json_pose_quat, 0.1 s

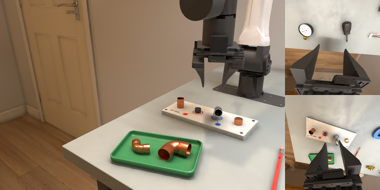R 257 -299 89, 1 -1 -100, -55 83 -1, 38. L 399 298 117, -2 2 -100, 1 100 2, 75. Camera 736 -18 281, -64 -68 -37, -71 70 -5
{"right": {"position": [0.257, -0.299, 0.089], "rotation": [0.005, -0.288, 0.958, -0.006], "gripper": 0.038}, "left": {"position": [0.399, 0.298, 0.117], "rotation": [0.009, -0.007, -1.000, -0.011], "gripper": 0.075}}

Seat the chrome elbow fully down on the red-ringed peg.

{"right": {"position": [0.263, -0.285, 0.075], "rotation": [0.006, -0.298, 0.954, -0.007]}}
